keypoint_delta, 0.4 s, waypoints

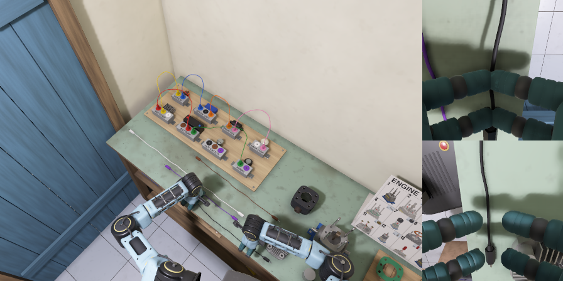R 129 1361 327, 6 100 -5, 63 0 78, 13, tips 19 -15 109, 19 15 109, -19 15 109, -19 -14 109. L -124 1392 531, -5 100 3, -64 -1 -77, 0, tips 19 4 109, 19 -7 110, -19 -5 110, -19 5 110. Base. Camera 1408, -3 85 53, 100 3 0

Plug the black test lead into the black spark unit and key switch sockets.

R492504507496500497502500504t500500500i500500500m500500500r500499500 L461501530499500503499500503t500482480i500525468m500525467r500475467 B500500500
